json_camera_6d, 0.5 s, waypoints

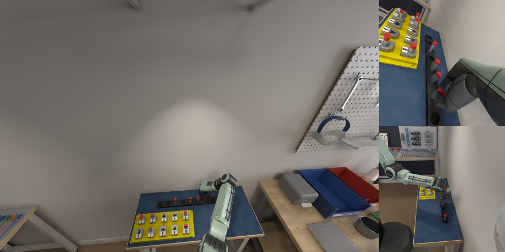R 111 496 880, 0 85 52, -90 -22 37, 4, tips 20 39 149, 22 72 150, 8 52 89, -14 49 80. Base. Head -5 31. Camera 921, 0 -85 -52
{"arm": {"position": [0.111, 0.496, 0.880], "rotation": [-0.429, 0.470, -0.771, -0.903, -0.223, 0.367], "gripper": 0.004, "thumb": [0.020, 0.039, 0.149], "index": [0.022, 0.072, 0.150], "middle": [0.008, 0.052, 0.089], "ring": [-0.014, 0.049, 0.080]}, "base": [0.000, 0.000, 0.000], "head": [-0.079, 0.549]}

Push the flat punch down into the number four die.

{"arm": {"position": [0.111, 0.496, 0.880], "rotation": [-0.430, 0.472, -0.770, -0.903, -0.223, 0.367], "gripper": 0.000, "thumb": [0.020, 0.043, 0.148], "index": [0.022, 0.066, 0.149], "middle": [0.008, 0.052, 0.090], "ring": [-0.014, 0.049, 0.080]}, "base": [0.000, 0.000, 0.000], "head": [-0.079, 0.549]}
